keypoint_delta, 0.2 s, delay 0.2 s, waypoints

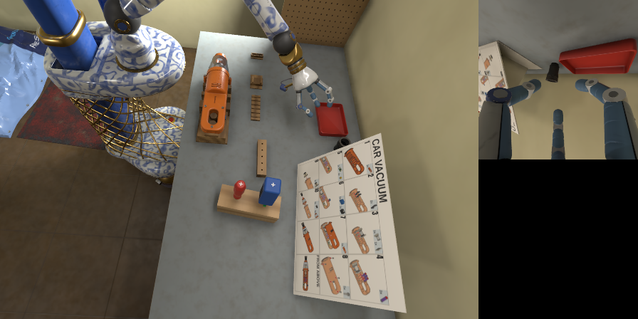R 342 685 554, 60 59 -54, 77 -24 59, 62, tips 0 -39 147, 34 20 147, -34 19 146. Base. Camera 1582, 8 90 44, 100 -8 0

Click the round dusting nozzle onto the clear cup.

R554518413512511514514489516t500500500i500500500m500500500 B500500500
